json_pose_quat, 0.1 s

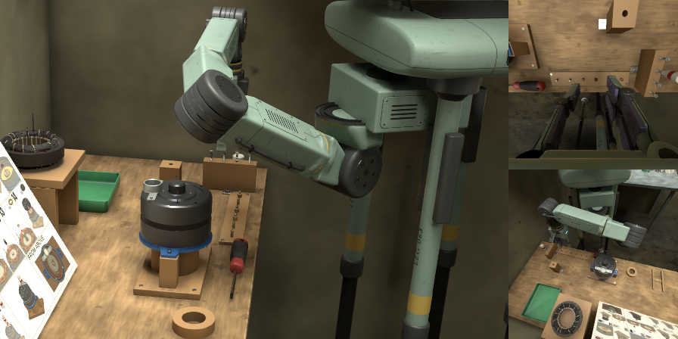R 398 -230 177, 0 0 -100, -41 -91 0, 42. Base. Camera 954 1372 768, -34 -87 -36, -94 34 6
{"arm": {"position": [0.398, -0.230, 0.177], "rotation": [0.000, -0.978, 0.208, 0.000], "gripper": 0.042}, "base": [0.000, 0.000, 0.000]}

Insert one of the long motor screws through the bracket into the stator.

{"arm": {"position": [0.363, -0.266, 0.165], "rotation": [-0.003, -0.978, 0.208, 0.001]}}
